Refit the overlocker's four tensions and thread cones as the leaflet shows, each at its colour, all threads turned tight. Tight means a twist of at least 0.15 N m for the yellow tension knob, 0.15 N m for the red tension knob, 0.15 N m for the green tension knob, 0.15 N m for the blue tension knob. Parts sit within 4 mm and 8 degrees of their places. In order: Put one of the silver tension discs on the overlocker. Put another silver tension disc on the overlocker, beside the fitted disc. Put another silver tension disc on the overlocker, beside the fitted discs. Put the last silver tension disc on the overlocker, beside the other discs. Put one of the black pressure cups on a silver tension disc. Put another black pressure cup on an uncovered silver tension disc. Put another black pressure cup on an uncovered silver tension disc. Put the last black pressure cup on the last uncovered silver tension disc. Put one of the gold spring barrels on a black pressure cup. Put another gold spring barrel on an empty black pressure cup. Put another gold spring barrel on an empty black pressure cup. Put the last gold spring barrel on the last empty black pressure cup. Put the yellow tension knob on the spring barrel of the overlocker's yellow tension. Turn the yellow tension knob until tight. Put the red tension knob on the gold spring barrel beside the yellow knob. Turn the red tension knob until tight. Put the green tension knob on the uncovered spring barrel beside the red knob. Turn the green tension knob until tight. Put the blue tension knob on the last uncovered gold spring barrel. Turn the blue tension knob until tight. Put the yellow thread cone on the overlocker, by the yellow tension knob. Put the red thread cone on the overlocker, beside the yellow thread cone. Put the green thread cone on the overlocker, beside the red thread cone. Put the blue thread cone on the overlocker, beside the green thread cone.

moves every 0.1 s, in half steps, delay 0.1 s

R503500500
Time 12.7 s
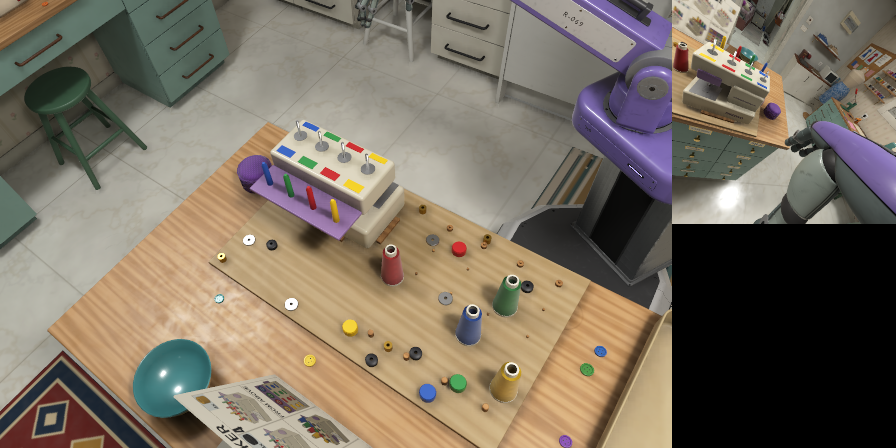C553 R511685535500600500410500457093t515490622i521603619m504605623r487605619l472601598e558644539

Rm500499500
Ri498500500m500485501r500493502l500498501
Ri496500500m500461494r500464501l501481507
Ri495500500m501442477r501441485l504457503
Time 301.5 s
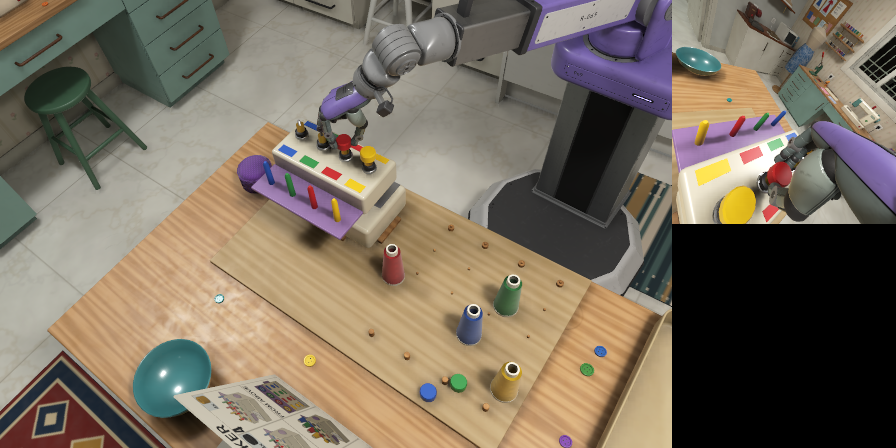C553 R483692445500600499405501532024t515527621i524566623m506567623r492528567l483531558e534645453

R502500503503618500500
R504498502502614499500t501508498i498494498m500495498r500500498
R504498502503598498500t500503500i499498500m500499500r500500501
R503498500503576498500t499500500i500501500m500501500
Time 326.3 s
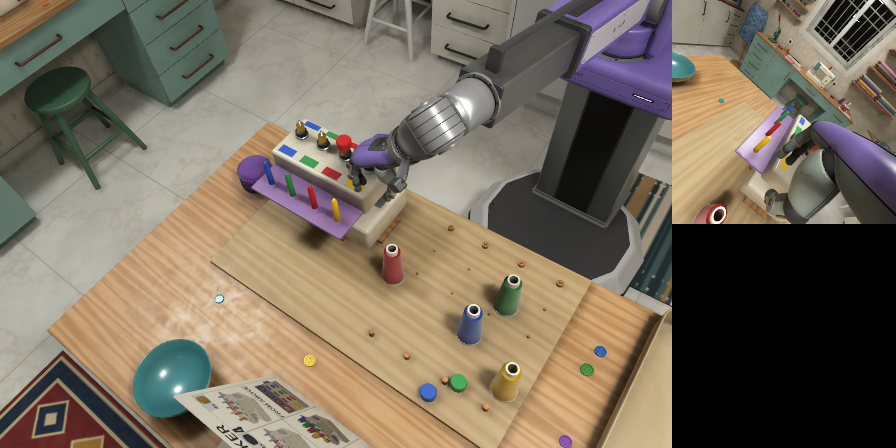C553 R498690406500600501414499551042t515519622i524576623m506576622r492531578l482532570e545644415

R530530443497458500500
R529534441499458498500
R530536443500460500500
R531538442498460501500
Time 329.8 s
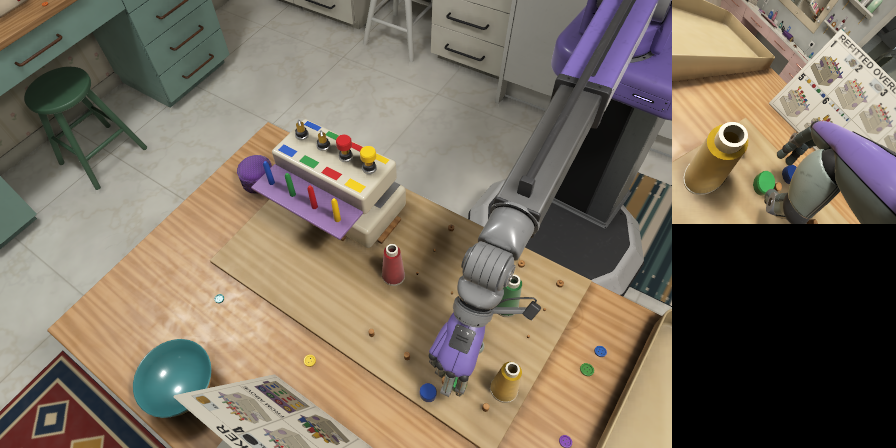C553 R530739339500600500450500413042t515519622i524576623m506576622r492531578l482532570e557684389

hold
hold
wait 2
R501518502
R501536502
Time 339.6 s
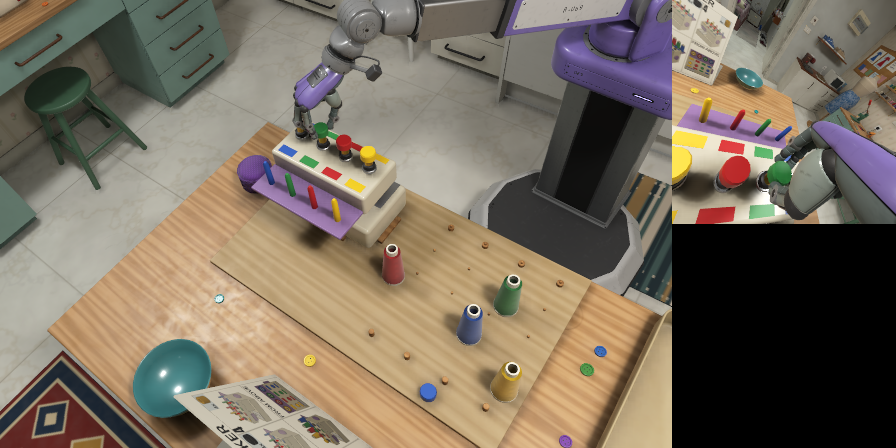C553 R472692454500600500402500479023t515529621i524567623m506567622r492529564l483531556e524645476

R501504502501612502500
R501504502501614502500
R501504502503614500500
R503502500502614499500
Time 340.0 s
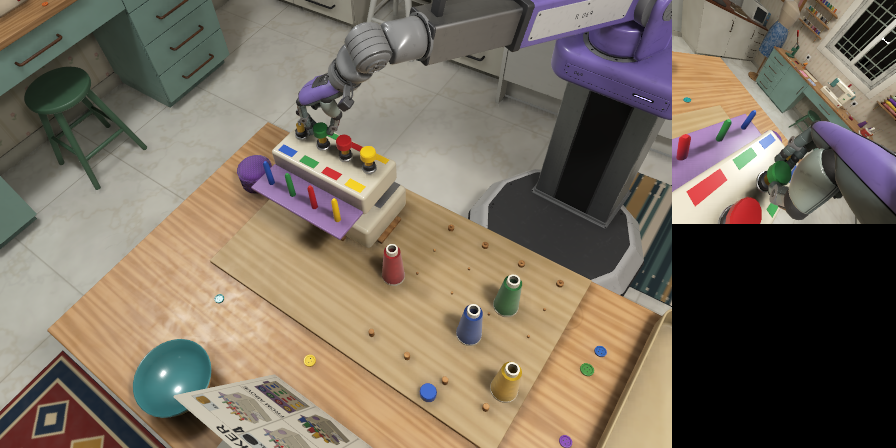C553 R472692454500600499415500553023t515528621i524567623m506567622r492529564l483531556e522645457

R503502500502614499500
R503502500502612499500
R503502500502596499500
R504502502502574499500t500512497i498492499m500493498r500500499
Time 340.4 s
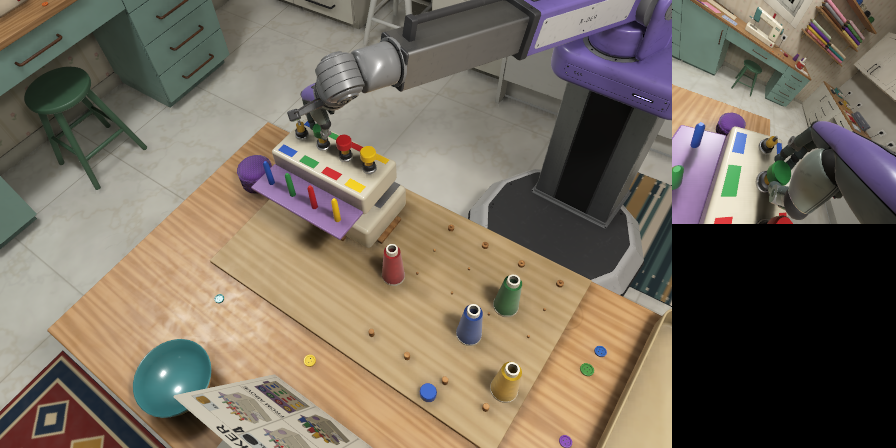C553 R472692454499600499466500594023t515528621i524567623m506567622r492529564l483531556e511644446

R504502502502544499500t500504499i499497499m500498499
Rt500499500i500501500m500501500r499500500
Rr499500500
Rt500499500i500501500m500501500r500500499
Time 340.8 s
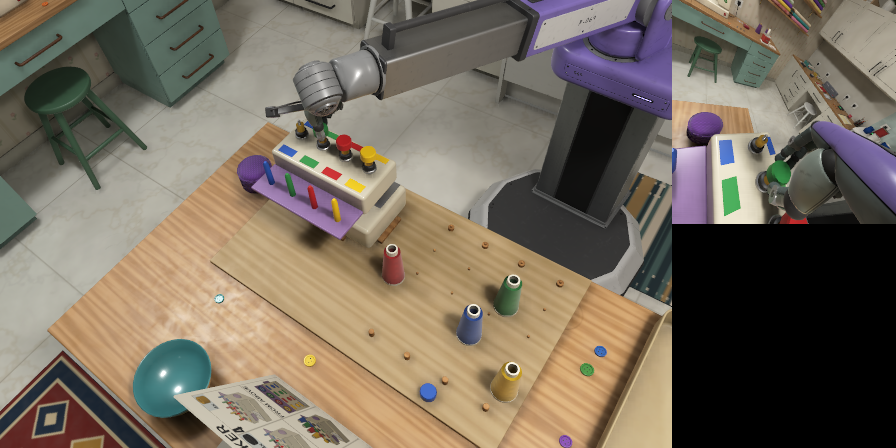C553 R472692454500600500492500600027t516527622i525569623m506569622r492528564l483531556e502644442

Rm500501500r500500499
Rt500497500i500502500m500503500
Rt500495500i500505500m500505500r500500503l500499504
Ri499506499r500499505l500500505
Ri499503499r499502509l499501510
Ri499501500r499501506l500501506
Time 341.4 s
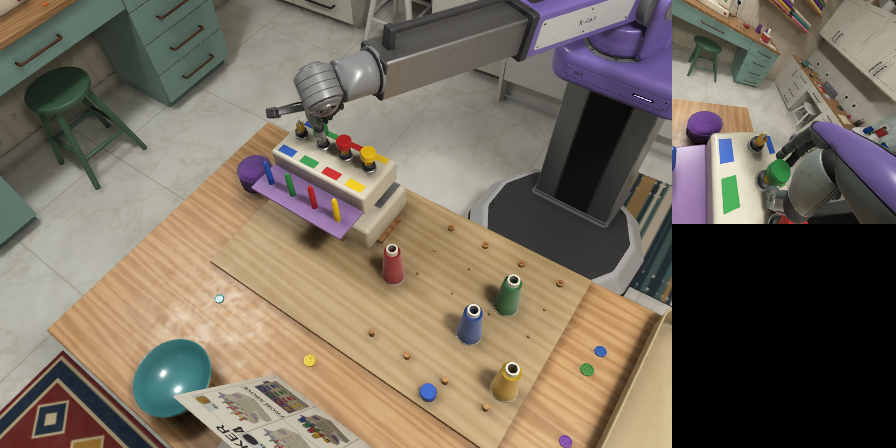C553 R472692454500600500492500600037t516522622i524575623m506574622r492528570l483531561e502644441

Rr500501504l500500506
Rt499499500m501500500r500501503l500500505
Ri500499500r500501503l500501506
Rl500502504
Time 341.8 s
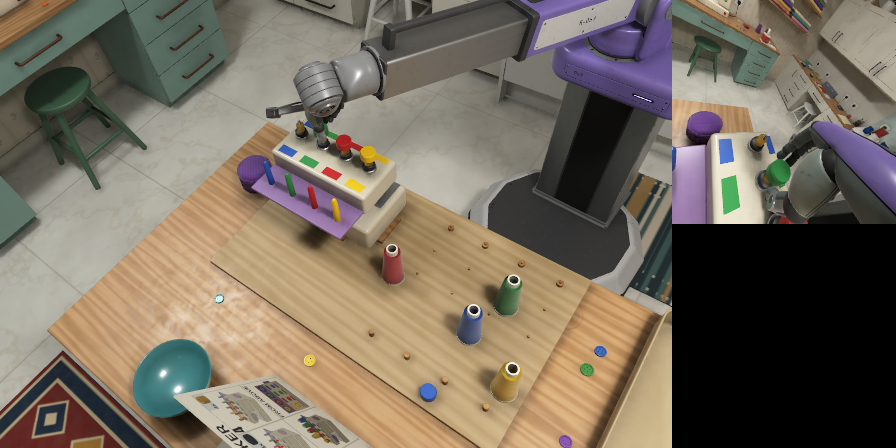C553 R472692454500600500492500600038t515521622i523575623m506574622r492530576l482531568e502644441

Rr500501502l500501502
Rl500501501
hold
R501502502500486500500
R501502502500462500500
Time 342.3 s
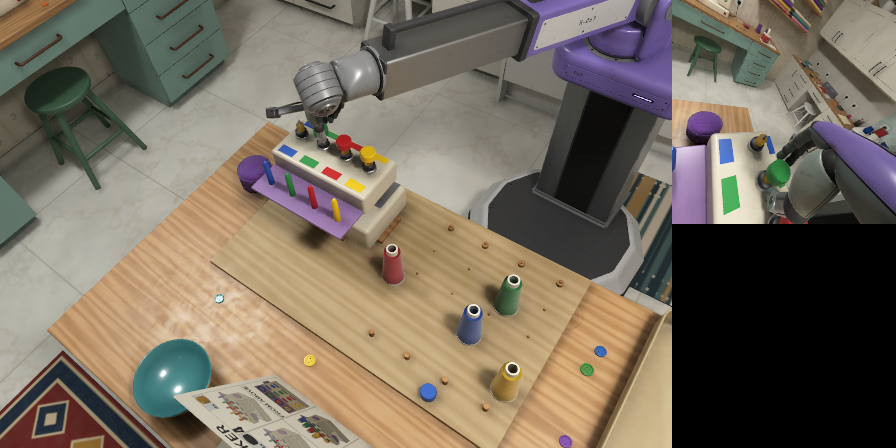C553 R472692454500600500489500599038t515521622i524574623m507574622r492531578l482532570e503644442

R501500502500432500500
R502498503500406500500
R502500503498390501500
R501500504498384501500
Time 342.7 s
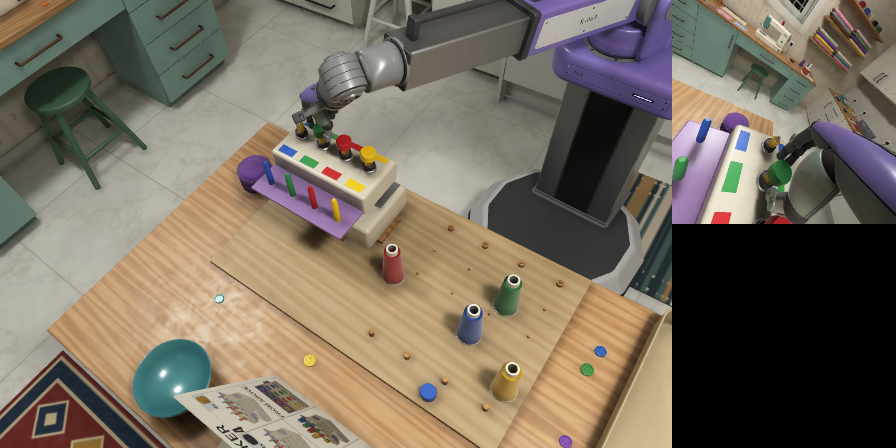C553 R472692454501600500436500577038t515521622i524574623m507574622r492531578l482532570e516645450

R501500504498382501500
R501500502498382501500
R502500503498382501500
R502500503497382502500
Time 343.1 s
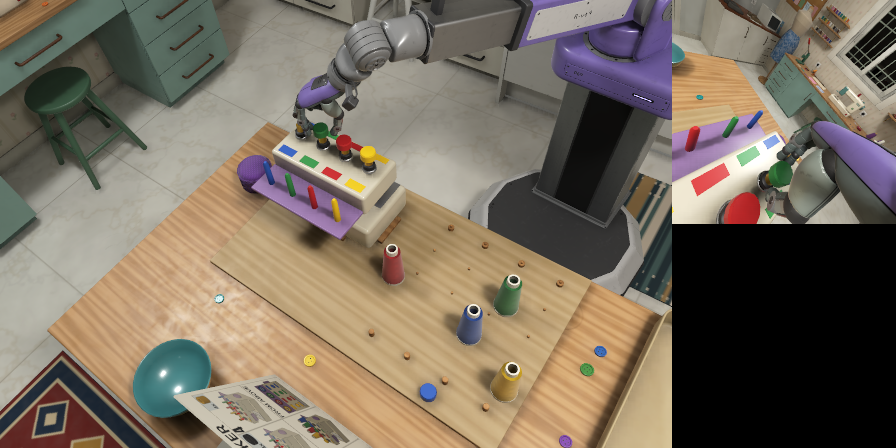C553 R472692454501600501401501516038t515521622i524574623m507574622r492531578l482532570e524645463

R501500504497382502500
R499500506497384502500
R499498506497382500500
R500498503497382500500
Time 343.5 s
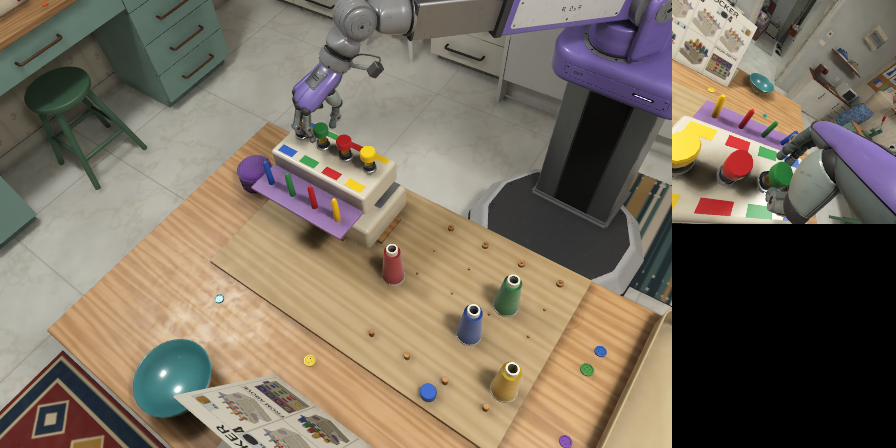C553 R472692454500600502427501432038t515521622i524574623m507574622r492531578l482532570e516645485

R500498503497392500500t500503500i500497500m500497500
R500500503496410498500t500505500i500496500m500496500
R501500504498438497500i500496500
R502500503499470498500t500504500i500496500m500496500
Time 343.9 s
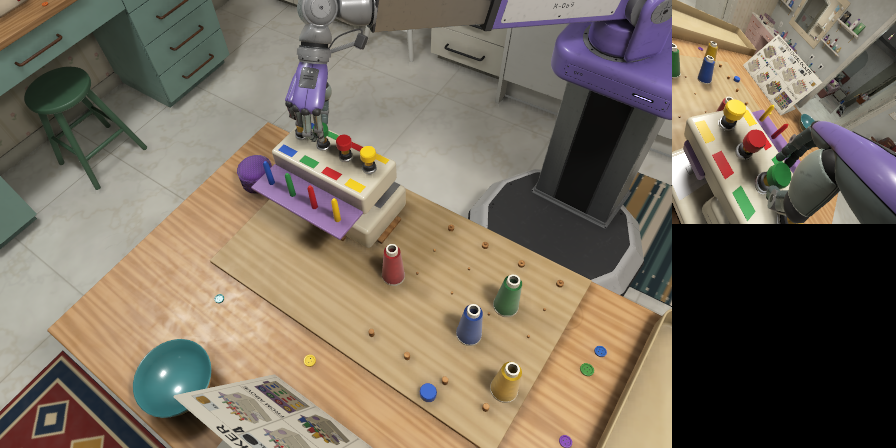C553 R472692454499600500480500402031t515525622i524570623m507570622r492531578l482532570e501645490

Rt500499500i500496500m500496500
Ri500496500m500496500
Ri500495500m500496500
R501500502499504498500i500495500m500501500
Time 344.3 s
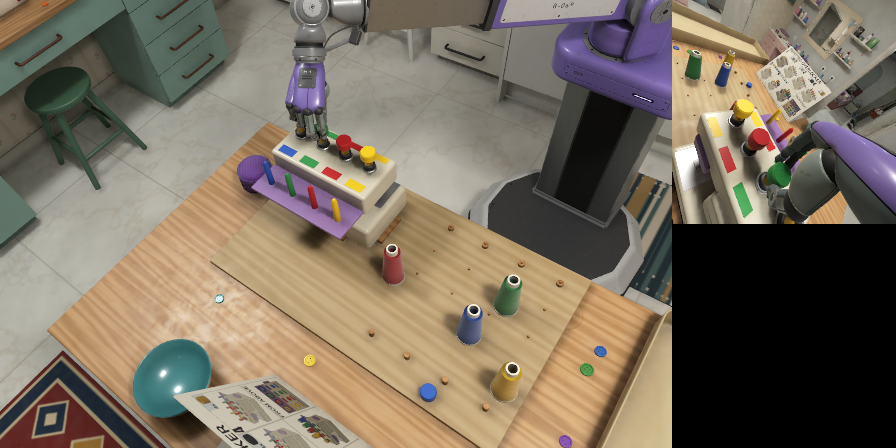C553 R472692454499600500484500401028t515524622i524566623m507567623r492531578l482532570e500645490

R501500502500526500500t500502500i500499500m499500500
R501502502500554500500t501507499i500498499m499497499r500500498l501500499
R502502503500584500500t501509498i499496499m500495499r500499496l501499496
R501500502500604500500t501507499i499497499m500496499l502499496
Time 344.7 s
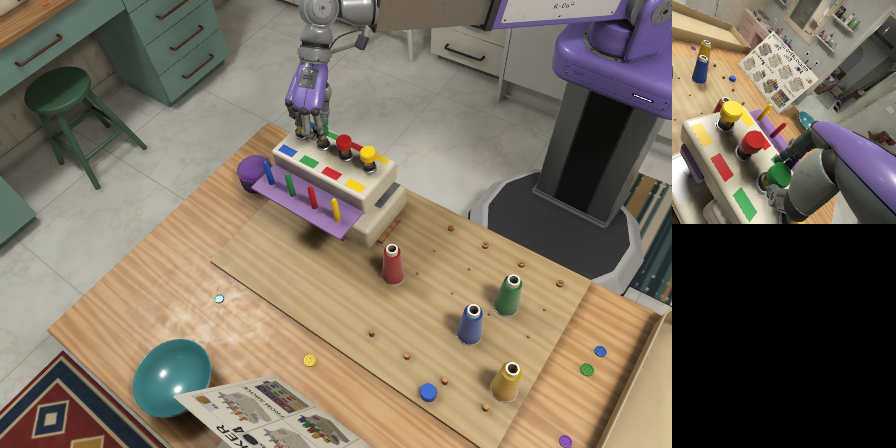C553 R472692454500600500452500412025t515526622i524565623m506567623r492531577l482532569e508645489

R501500502501614502500t501506498i499496499r500499496l502499496
R501500502501616502500t501507498i499495499m500495498r500499496l502500496
R501500502500616503500t501508498m500494498r500499496l501499496
R501500502501618502500t500509498i499494499r500499496l501499496
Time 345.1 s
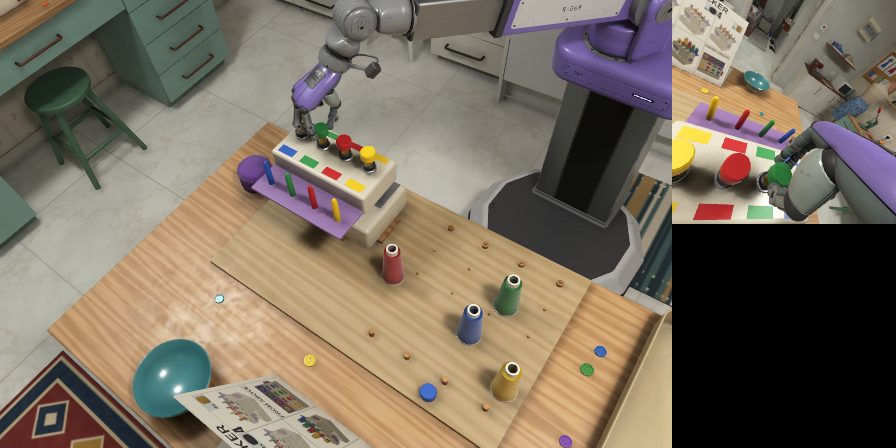C553 R472692454501600499404501472024t515527621i524565623m506567623r492530572l484531563e522645477

R502500503501618502500r500499496l500499496
R502500503501618502500r500499496
R502498503503618500500r500499496l500500498
R501498502503618500500r500499496l500501498
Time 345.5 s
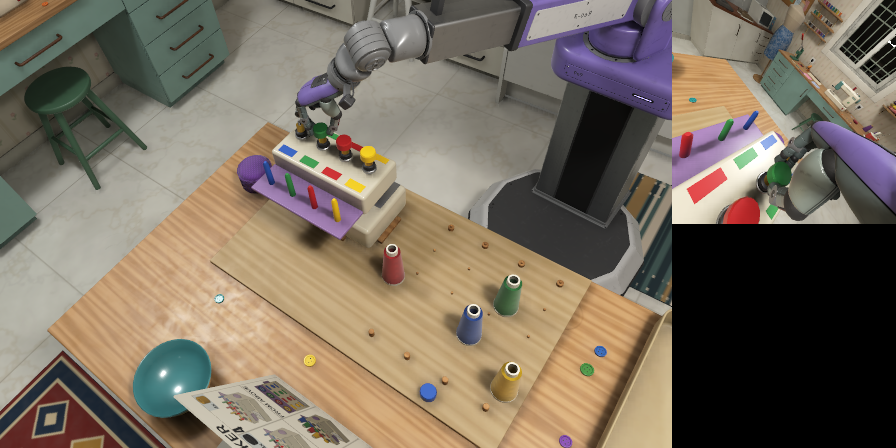C553 R472692454500600498413501550024t515527622i524566623m507567623r492528568l483530559e522645459

R501500502502618499500
R504500502502614499500t500507498i499495499m500495498
R504498502503600498500t500502500i500499500m500498500r500500501l500500501
R504498502503576498500t501500500i500501500m500501500
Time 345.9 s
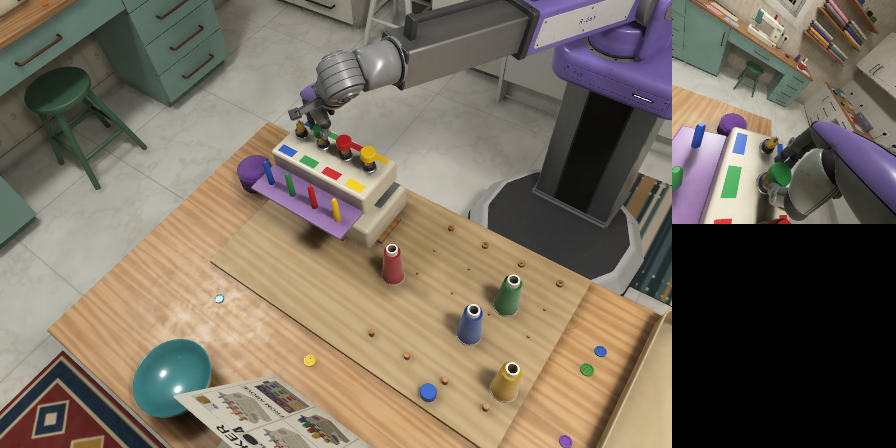C553 R472692455499600499473500596025t515527622i524566623m507567623r492528566l483531557e508644444

R503498500500544497500t500499500i500501500
R503500500500512497500i500501500m500501500
R501500502500478500500t500499500i500501500m500501500
R501502502500446500500t500497500i500503500m500503500
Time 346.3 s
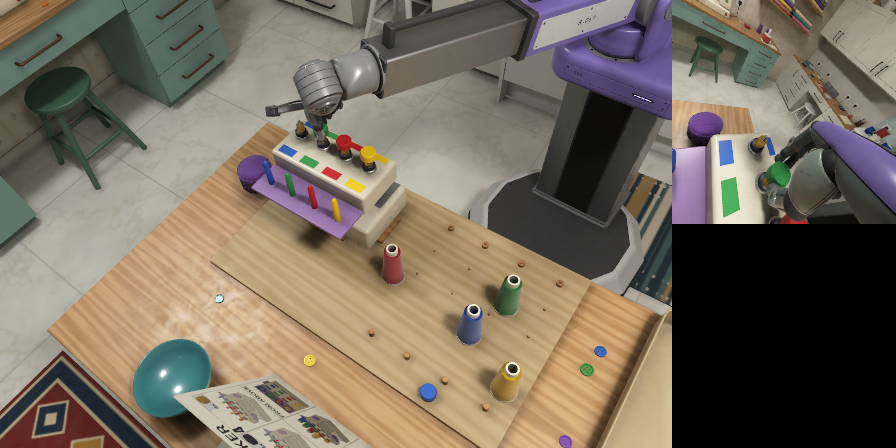C553 R472692454500600500486500599028t516525622i524568623m507569623r492528567l483531558e504644443

R501500502500416500500t500495500i499507500m500505500r500501503l500500504
R501500502500394500500t499496500l500500505
R501500502500384500500r499502506l499501506
R504500502498382501500i500501500r499502506l500501505
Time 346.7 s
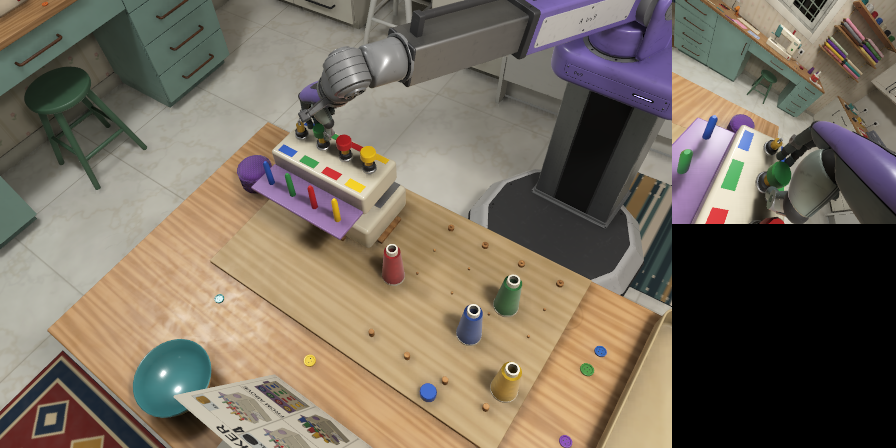C553 R472692454501600500428501570038t515521622i523574623m507574623r492529571l483531563e518645452

R503500500500382503500r499502505l500501505
R502500503500382503500r500501503
R500500503498382501500r500501503
R500498503497382502500l500501502
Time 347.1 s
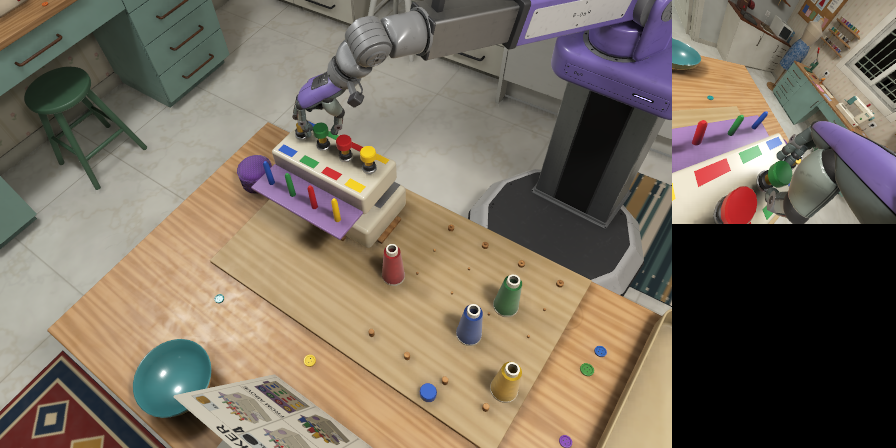C553 R472692454501600501400501496038t515521622i524574623m507574623r491531577l482532567e524645471

R500498503497382502500l500501503
R501498504496382501500
R501500504497382500500
R501498504497384500500t500502500i500496500m500498500
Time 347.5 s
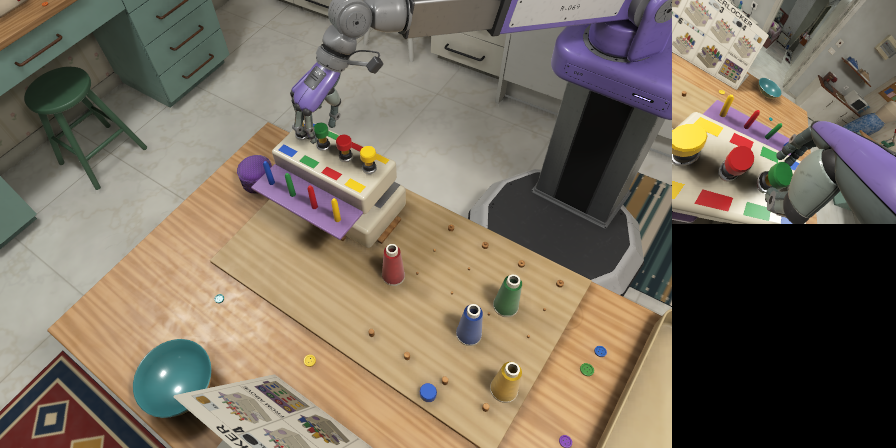C553 R472692454500600501433501426038t515521622i524574623m507574623r491532578l482532570e514645486

R500498503497400500500t500505500i500492500m500494500l500500501
R500498503497422500500i500492500
R500500503497454500500t500505500i500492500m500494500
R501500502t500504500i500492499m500494500
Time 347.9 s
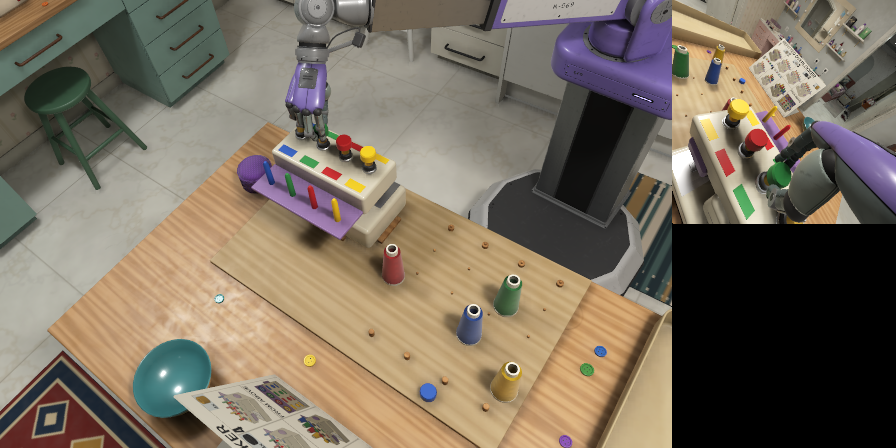C553 R472692454499600500482500402028t515525622i524567623m507568623r491532579l482532570e500645490

Rt500499500i500497500m500494500
Rt500504499i499496499m500498499r500500499
Rt501510497i499495499m499497498r500499496l501499498
R502502503500514500500t501514496i499492498m499496497l501499496
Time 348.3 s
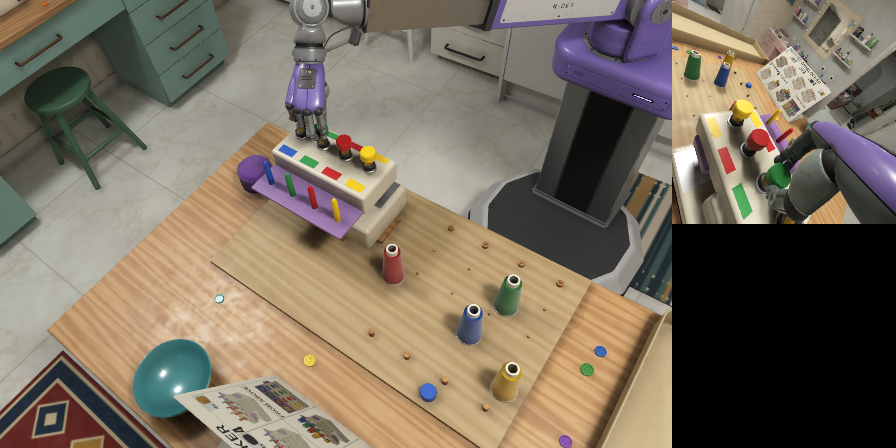C553 R472692454500600500483500401026t515525622i524565623m507566623r491532578l482532570e500645490

R502500503500538500500t501511497i499493499r500499496
R501500502500568500500r500499496l502499496
R501500502500594500500t502510497i499492498r500499496l501500496
R501500502500612500500t502511497m500495498r500499496
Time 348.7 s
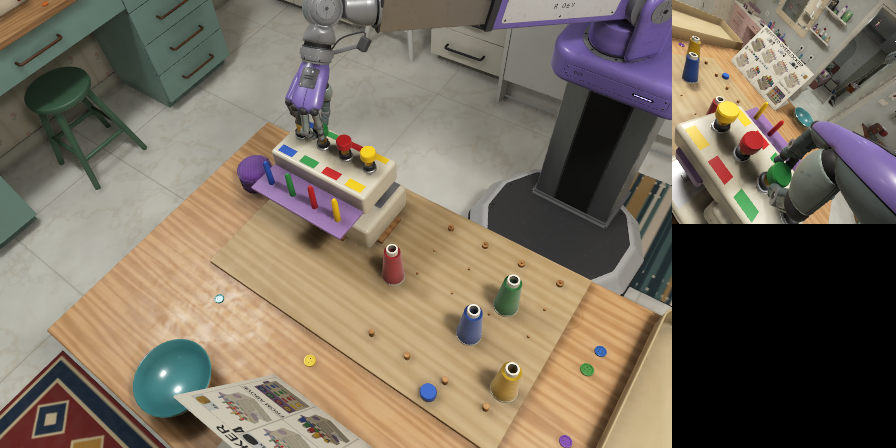C553 R472692454501600500445500417024t514526621i524565623m506566622r492530574l483531564e510645488

R501500502501618502500t503511497r500499496l501499496
R501500502501618502500i498491498r500499496l501500496
R503500500500616503500r500499496
R503500500501618502500r500499496l500500498
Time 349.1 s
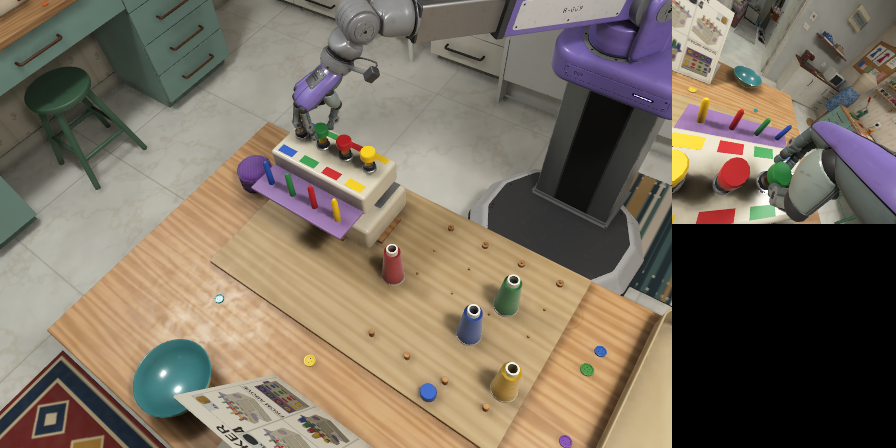C553 R472692454501600499402501482024t515527621i524565623m506566622r492529569l484531559e523645475

R501498502501618502500r500499496l500500498
R501498502503620500500
R502498503503618500500r500500496
R501498502503618500500
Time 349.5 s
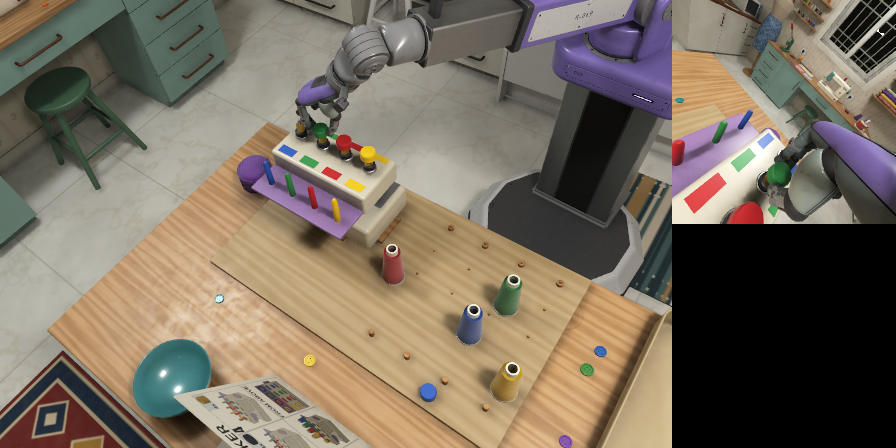C553 R472692454500600498419501559024t515527621i524566623m506566622r492528566l483531557e521645456

R503498500503618500500
R503498500502608499500t501505499i499495500m500498500r500500499
R503498500502590499500t500501500i500501500m500501500r500500501
R501498502502562499500t500499500
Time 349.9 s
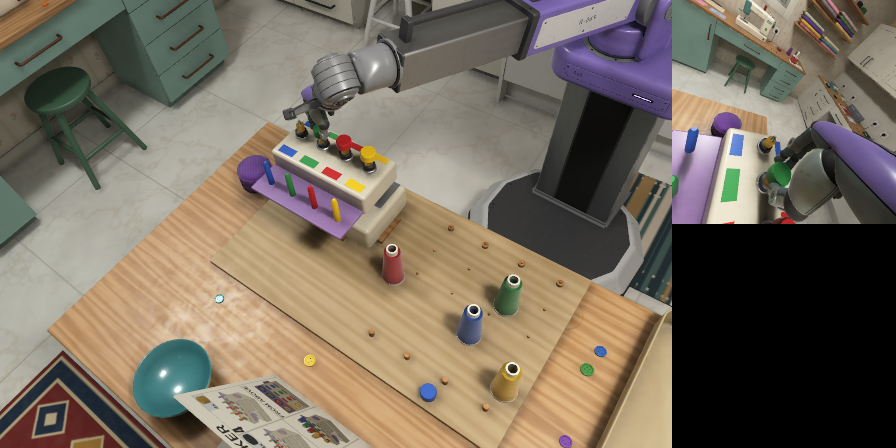C553 R472692454499600499478501598026t515526622i524566623m506567623r492528566l483531557e506644444

hold
R501500502500496497500t500499500i500501500m500501500
R503500500500462497500
R503500500500432500500t501495500i500506499m500505500l500500501
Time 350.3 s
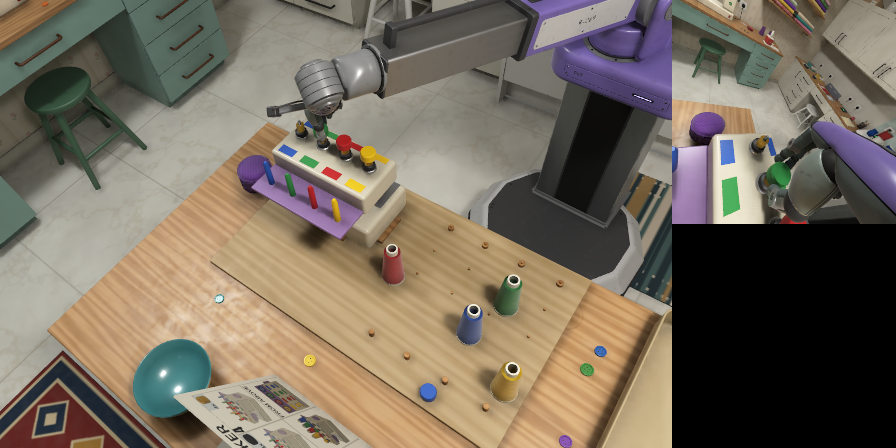C553 R472692454500600500481500598028t515525622i524568624m506568622r492528566l483531557e505644443

R503502500500404500500t500496500i499510499m500505500r500501505l499500502
R501502502500390500500t500497500m500505500r500501506l499500508
R502500503501384502500i500503499l499500506
R502500503500382503500i500499499r499502507l500501509
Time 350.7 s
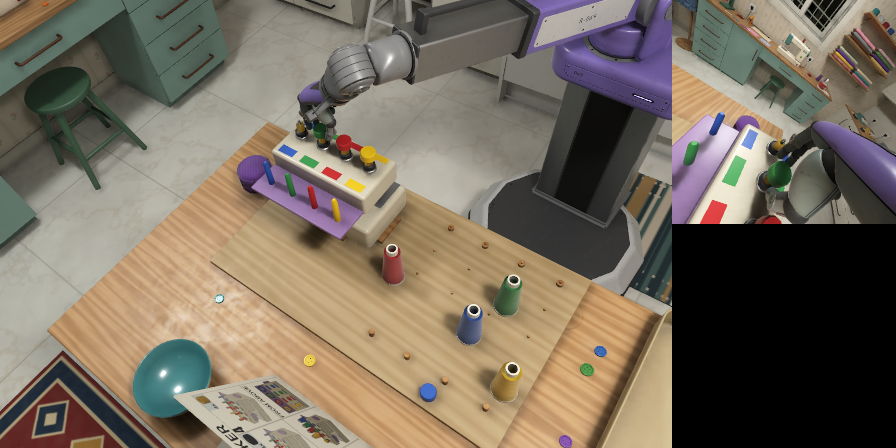C553 R472692454501600500422501562039t515521622i524577623m506574623r492529572l482530563e520645454

R501500502498382501500i500497500l500502507
R501500502497382502500l500502506
R502500503497382502500r500501502l500501502
R501498504497384502500l500501502
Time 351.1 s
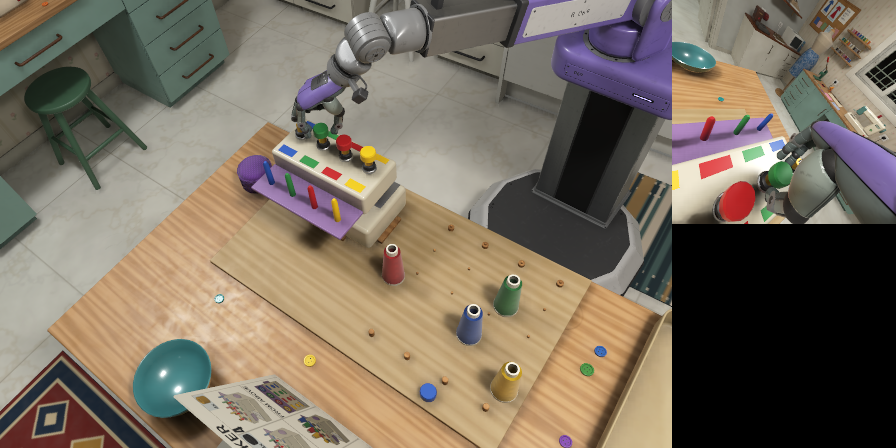C553 R472692454501600501401501486038t515521622i524574623m506574623r491531578l482532569e524646473

R501498504497382500500l500500502
R500498503497382500500
R500500503497382500500
R500500503497392500500t500503500i500498500m500497500
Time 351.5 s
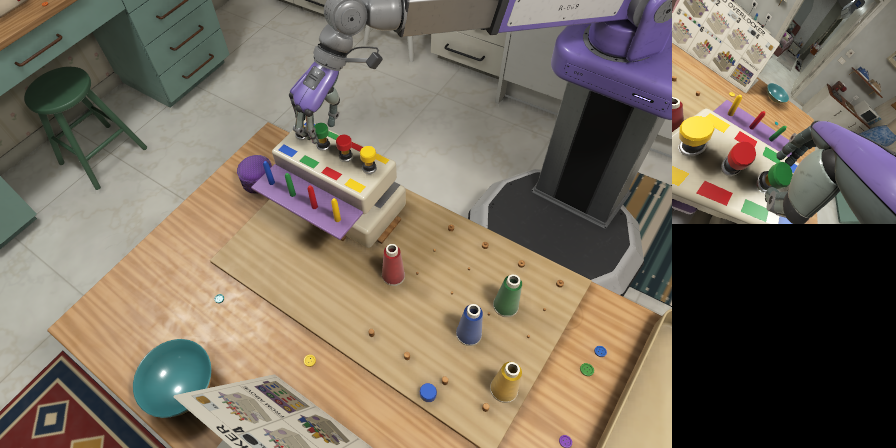C553 R472692454500600501442501419038t515521622i524574623m506574623r491531578l482532570e512645487

R500498503497410500500t500505500i500496500m500496500
R501498504497440500500m500496500
R502500503499470498500t500504500i500496500m500496500
Rt500501500i500496500m500496500
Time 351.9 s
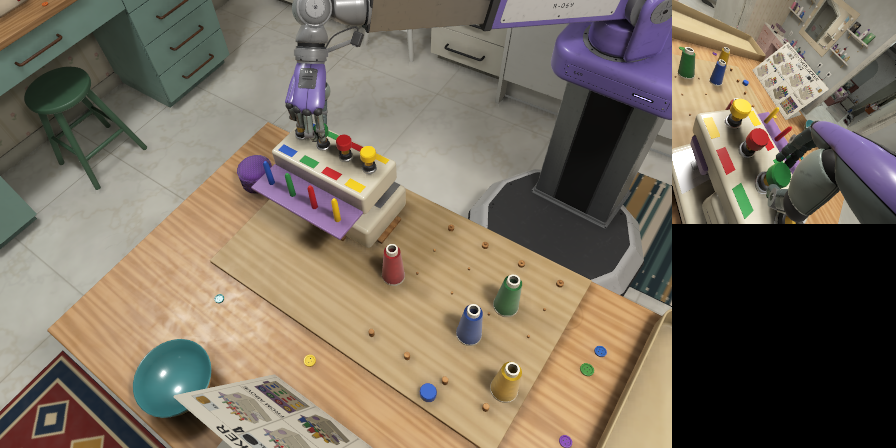C553 R472692454499600500483500401030t515525622i524570623m506570623r491531578l482532571e500645490

R501500502499498498500t500498500i500496500m500496500
Ri500496500m500496500
Ri500496500m500498500
R501500502500506500500i500496500m500501500
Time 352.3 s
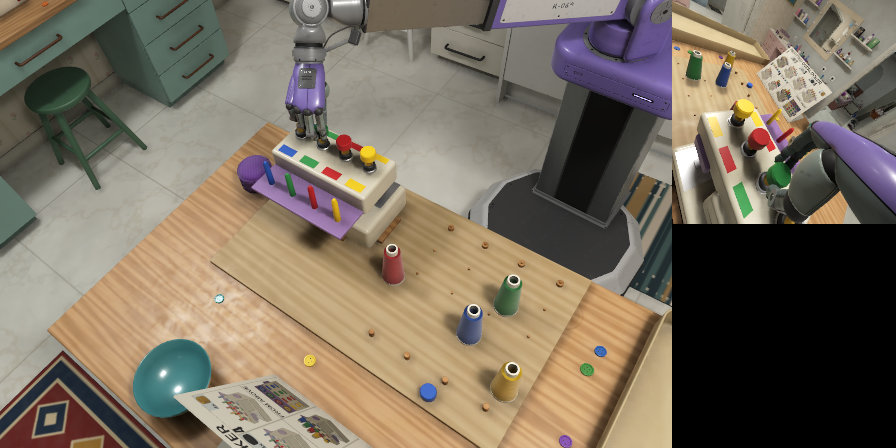C553 R472692454500600500484500401028t515524622i524566623m506567623r491531578l482532571e500645490

R501500502500528500500t500504499i500499499m500498499r500500499
R501502502500554500500t500509498i499497499m500496498r500499496l501500498
R502502503500582500500t501513497i499495499m500493498l502499496
R501500502500604500500t501510498m500494499r500499496
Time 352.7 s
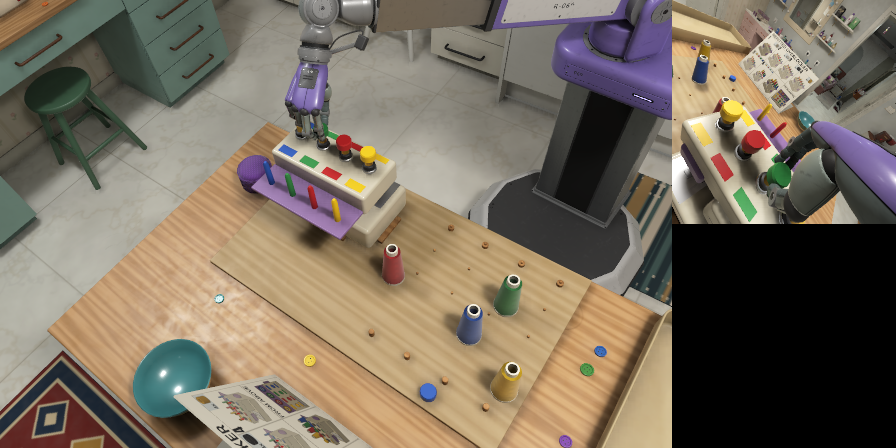C553 R472692454500600500453500412024t515526621i524565623m506566622r492531576l482532568e508645489

R501500502500616500500t501510498i499495499r500499496l502499496
R501500502500616503500m500493498r500499496l501499496
R502500503501618502500r500499496l501499496
R502500503501616502500r500499496l501499496
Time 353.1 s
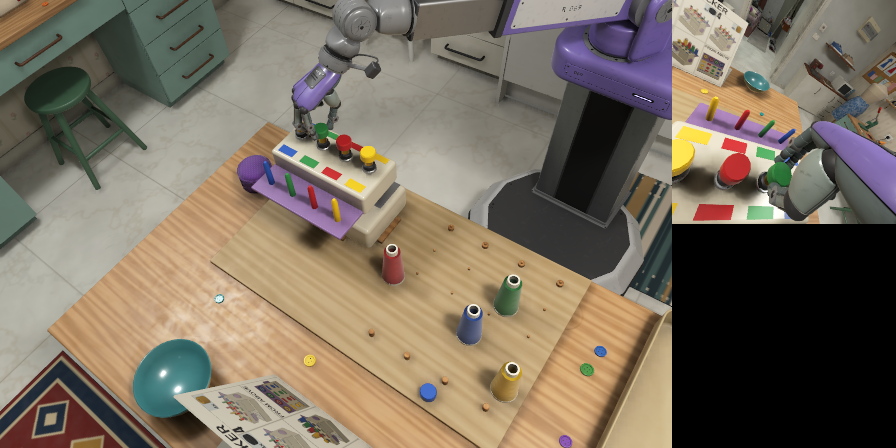C553 R472692454501600499404501472024t515527621i524565623m506567623r492530572l483530563e523645477

R501500502501618502500i499494498r500499496l501500496
R501500502503618500500
R501500502503618500500i499494499r500499496
R503500500503618500500r500499496l500501498
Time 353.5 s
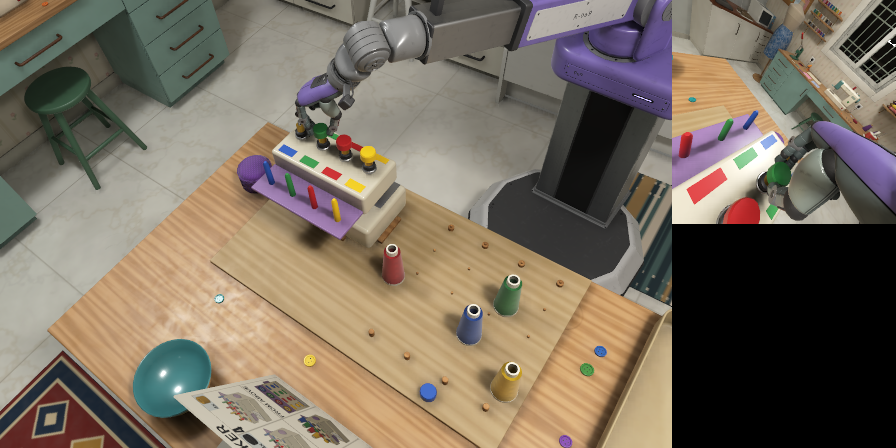C553 R472692454500600499414501550024t516527622i524565622m507566623r492529569l484530559e522645459

R504500502503618500500
R502500503502614499500t500507498i499496499m499495498
R503500500502598499500t500502499i500499499m500498499r500500501l500500501
R503500500502578496500t499500500i500501500m500501500
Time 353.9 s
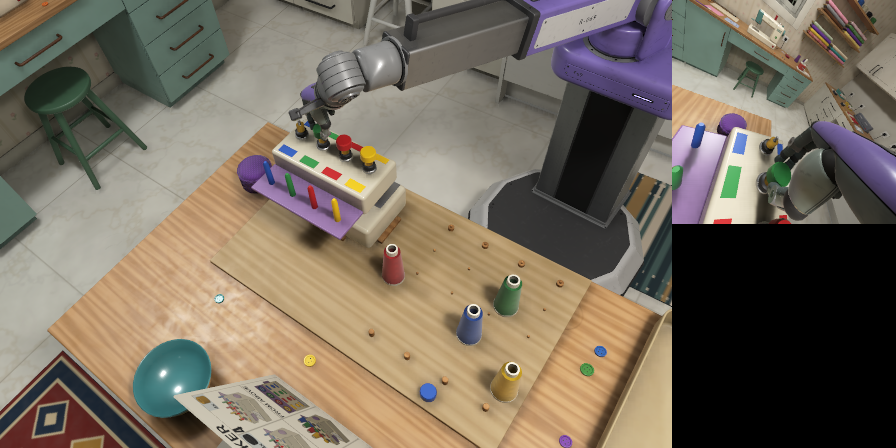C553 R472692454498600499472500596024t516527622i524566623m506566623r492528566l483531557e508644444

R503498500500544497500t500499500
R501498502500514497500i500501500m500501500
R504500502502476499500t500499500m500501500
R501502502500446500500t500497500i500503500m500503500
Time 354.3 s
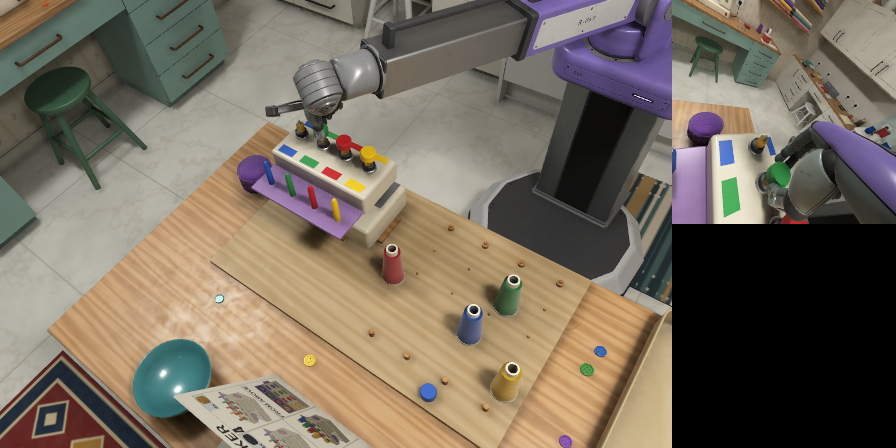C553 R472692454500600500486500599028t516525622i524567623m507568623r492528568l483531558e504644443

R503502500500416500500t500495500i500506500m500506500r500501503l500500504
R501500502500396500500i500506500l500500506
R501500502500384500500t499498500r499503506l499500504
R502500503498382501500r499502505l499501508
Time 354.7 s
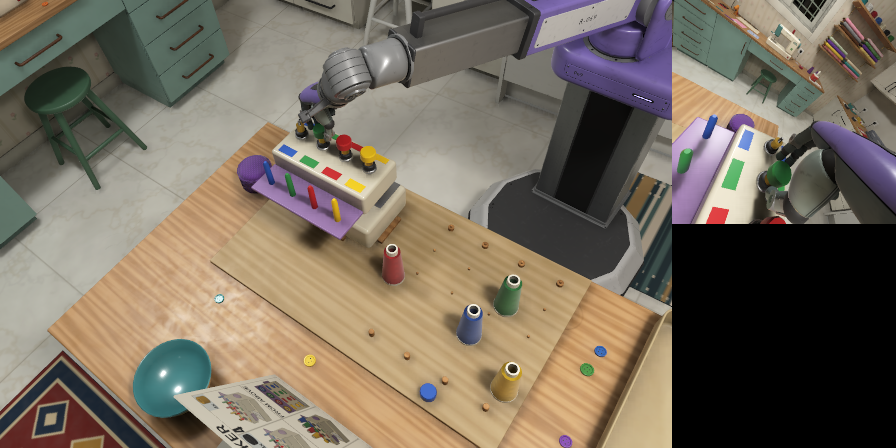C553 R472692454501600500429501570038t516521622i524574623m507574623r492529572l483530563e518645452

R501500502500382503500r499502505
R502500503498382504500r500501503l500501503
R501498502497382502500r500500502l500501502
R502498503498382501500r500500501l500501502
